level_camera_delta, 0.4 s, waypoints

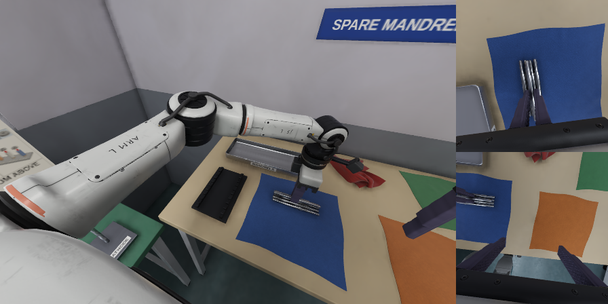R 415 301 98, 0 100 0, 91 0 -42, 128. L 227 447 296, 0 100 0, -40 0 -92, 11. Base. Head 25 40. Camera 1330, 0 64 77, 100 0 0

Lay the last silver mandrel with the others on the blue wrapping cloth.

R500500500 L500507500500500500489 B500500500
